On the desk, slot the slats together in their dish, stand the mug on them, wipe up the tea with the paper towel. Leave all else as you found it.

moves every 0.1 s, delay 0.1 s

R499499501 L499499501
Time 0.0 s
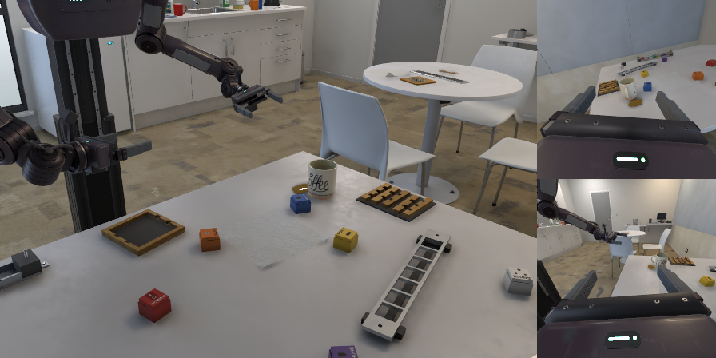C525 R424593511558507581581493442110e329526479 L501605624555507417419527448110e404556660

B500503496
B502510487
B504520474
B505530461
B507539449
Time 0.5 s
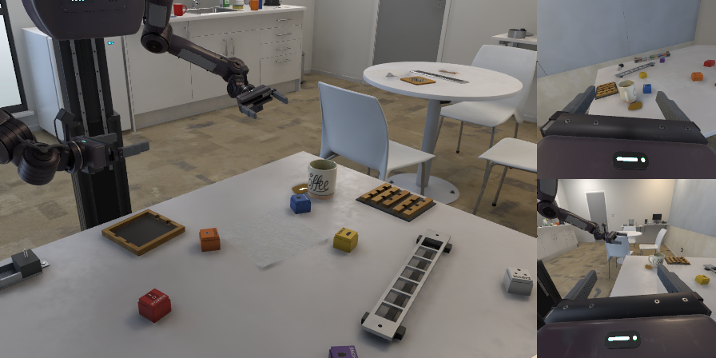C525 R424593510564507576577493436110e328526486 L509605617549507413415528454110e416556661

L503502502 B509546441
L501501501 B510551434
R500500500 B511554429
B512555426
B512555427
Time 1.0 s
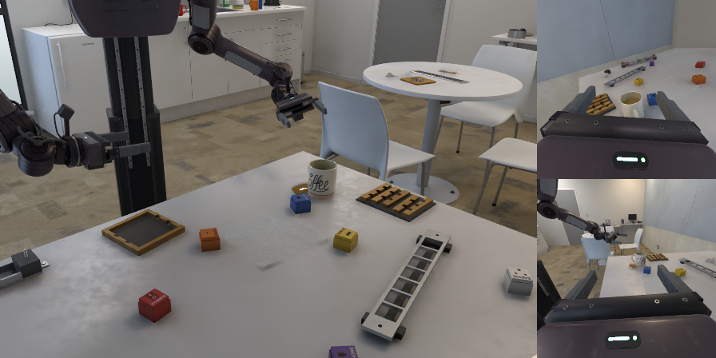C525 R428592510582507557558493419110e328526511 L538605592525507403406527478110e458556657

B512554430
B511550434
B509544441
B507537451
B505529462
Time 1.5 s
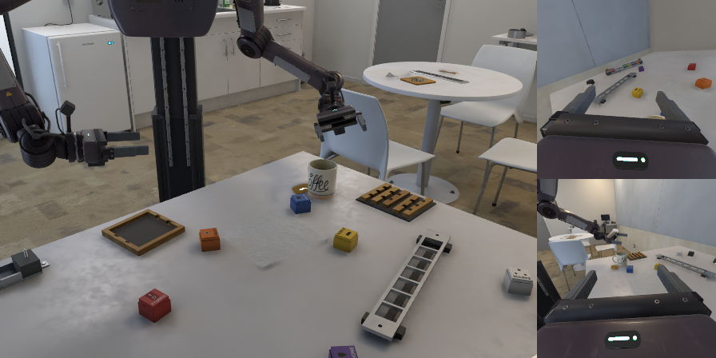C525 R432593508593507536537494407110e334526534 L557605561501507400404527501110e495556645

B503520474
B501510487
hold
hold
R500499502501500500500 L501499501501501496500 B500500500
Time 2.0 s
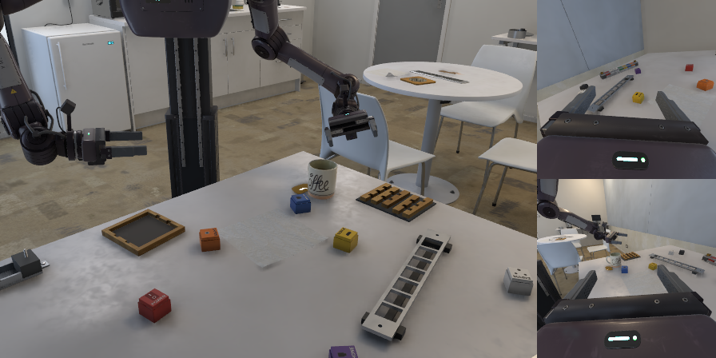C525 R431592508595507532532493405110e335526538 L559605555496507400404527505110e502556641

R505499502503501502500 L505500500502503491500
R510498502505502503500 L511501499504505485500
R513498503507502504500 L514501499506507478500
R516498505510503506500 L516500500507508473500
R520496506513504507460 L516499500508509471460
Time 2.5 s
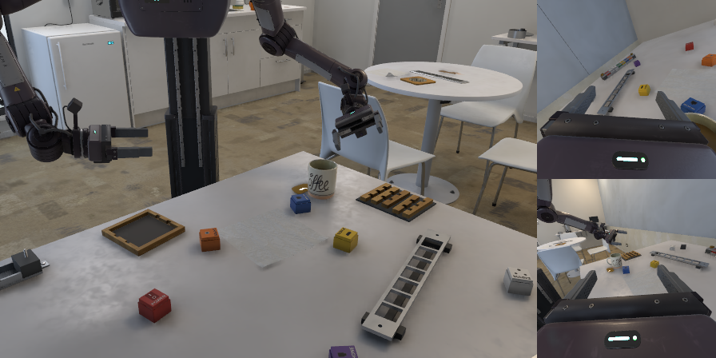C525 R437592509595510529528507404110e336525538 L566606554490518402420557519110e511552643

R522496507515505508460 L516499500508510470460
R524496507516506509460 L517500500507511470460
R524496507516506509500 L518500500506513471500
R525496507517506508460 L518500500506514471500
R525496507517506508460 L518500500506514471460
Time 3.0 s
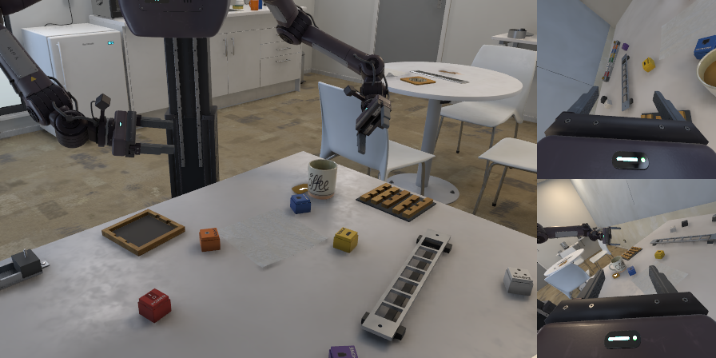C525 R451590513596517523515540410070e336526538 L575606553484538409469586541085e525543645

R524496507516507508460 L517499500506515472460e523488496
R524495507516507508460 L517499500506517473460e520495490
R524495507517507508463 L517499500506518473472e520498487
R525496507517508507500 L517499500505519474500e521495487
R525496507516508507500 L517499501505521475500e523492487
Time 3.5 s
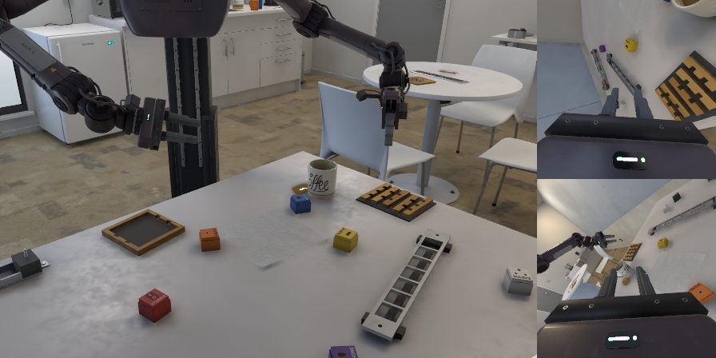C525 R465588516595525517495568427026e340529536 L586606553481557420530581550028e537538641

R524496507516508507500 L517499501505522476500e524491485
R524495507516509507500 L517498501505522477500e525486485
R524496507516509506500 L517498500504523478500e526480485
R524496508516509506500 L516499501504525478500e525483482
R524495507516509506500 L517499501504526479500e524483479
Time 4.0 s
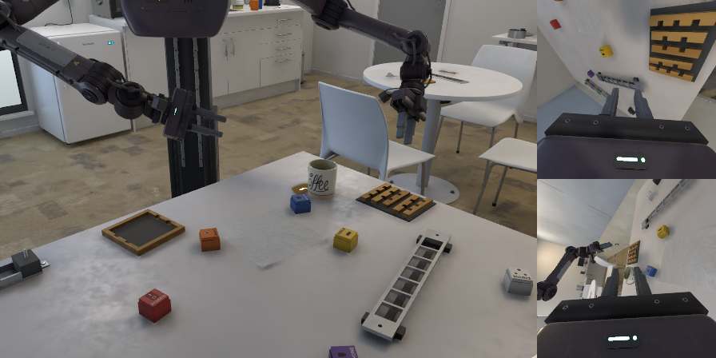C525 R479586519594533510475585454026e347533534 L596606553477573435580552530028e550530633

R524496507516510506500 L517498501504526481500e524479478
R524496507516510505500 L517498501503527482500e523481475
R524495508516510505500 L517498501503528483500e521481471
R524495507516511505500 L517498501503528484500e520482468
R523495507516511504500 L517498502503529485500e518482465
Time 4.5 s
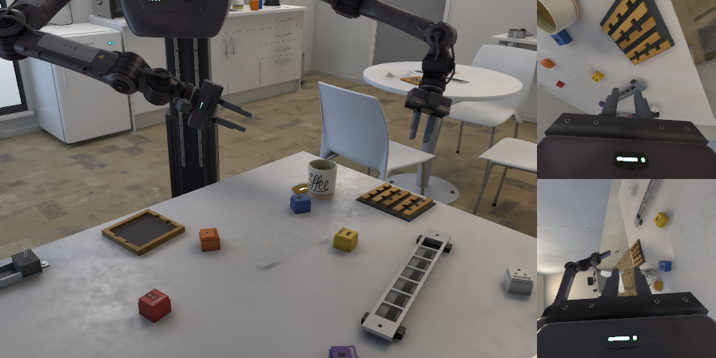C525 R494584523591541504460591489026e357538532 L606606553474584453596521484028e562520618

R521496507514510504500 L516498502503530486500
R519496506512509503500 L516498501503529487500
R515497506511507503500 L516497501503528488500e510483461
R512497504508506502500 L514497502502525489500e507487468
R508498503505504502500 L510496502501518492500e504489478
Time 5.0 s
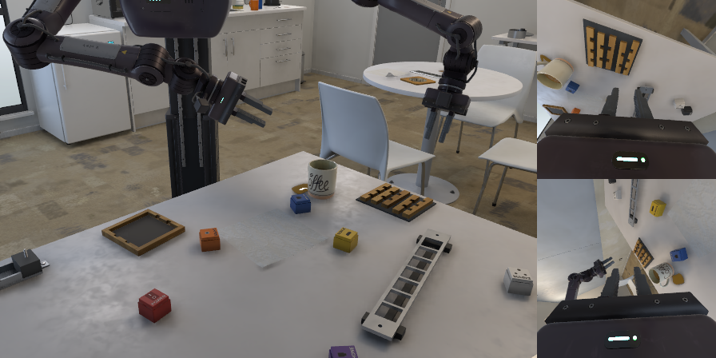C525 R504583525589546499455588516026e366542531 L616605553474593472577502436028e569510599

R504498503503502501500 L504497503501511495500
R501498503501501500500 L500498502
hold
R498499501500500500500 L497498501500500500500
L497498501
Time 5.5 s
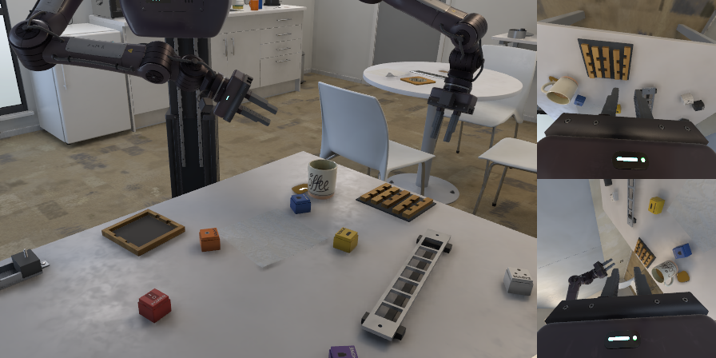C525 R505582526588547499454587520026e368543531 L618605553476594475570500429028e569508596

hold
hold
hold
hold
R498499502
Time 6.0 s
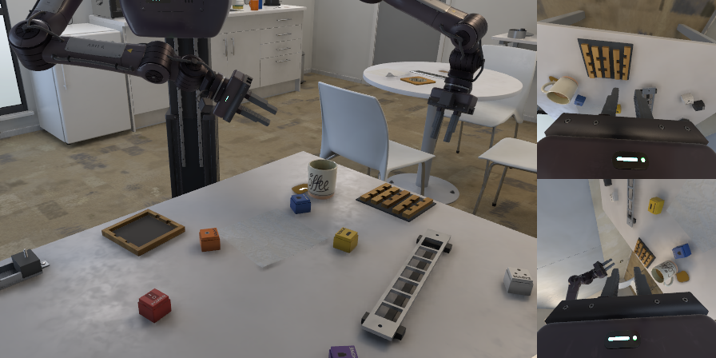C525 R505582526588547499454587520026e368542531 L618605553476594476570500429028e569508596

R498499502
hold
hold
hold
R499503501e502503499 L497502502e500503498
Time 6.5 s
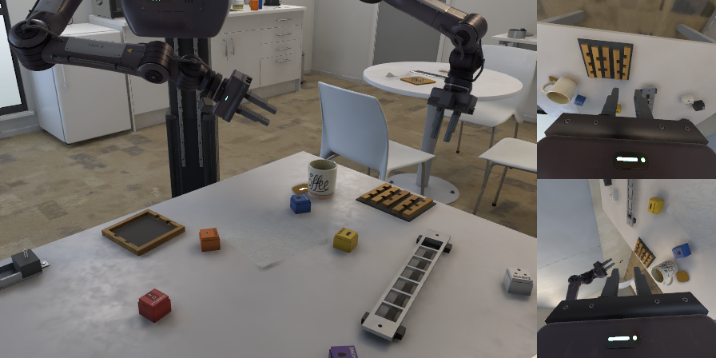C525 R505582526588547499454587520026e368542531 L618605553476594476570500429028e569508596

R499510501e502510499 L497508502e500510498
R499516501e502516499 L498515501e500516498
R499521501e502520500 L498521501e500518497
R499523501e503521500 L498522501e500517497
R499523502e502521500 L497520502e500518498
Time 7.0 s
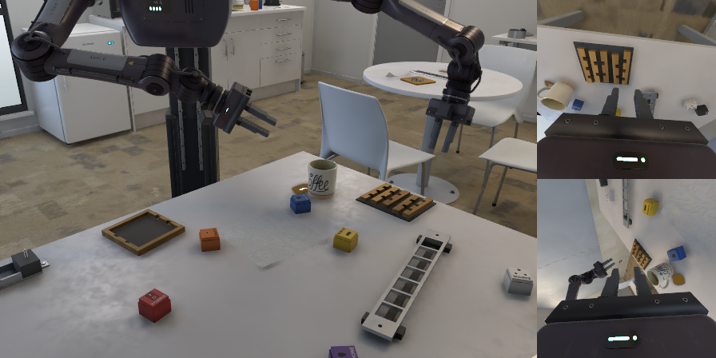C525 R505592526588547499454587520026e368551531 L618615553476594476570500429028e569517596

R499520501e502520500 L497518502e500519499
R499519501e502520500 L497518501e500518499
R499519501e502520499 L497518502e500518498
R499518501e502520499 L498517501e500519498
R499519500e502520499 L498518501e500520499
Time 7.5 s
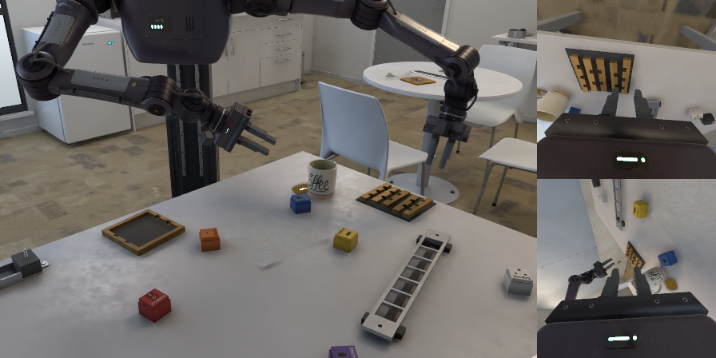C525 R505604526588547499454587520026e368563531 L618627553476594476570500429028e570528596

R498519501e502520499 L497518502e500520499
R498518501e502520499 L497517502e500520499
R499519501e502521500 L498517502e500520499
R499517501e502520499 L498516502e500520499
R499512501e502517498 L497511501e500519500
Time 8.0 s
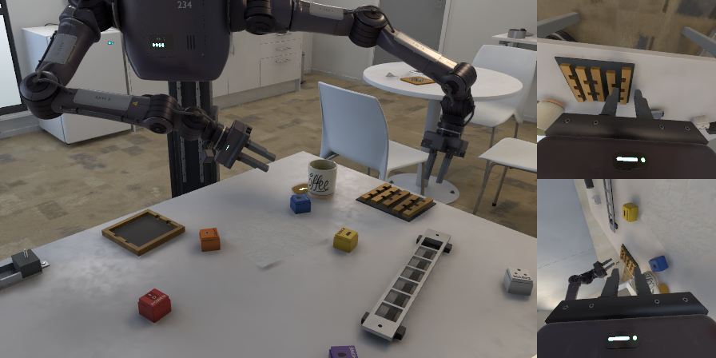C525 R505614526588547499454587520026e368572531 L618637554476594476570500429028e569537596

R499505501e502509498 L497504501
hold
R499499501
hold
hold
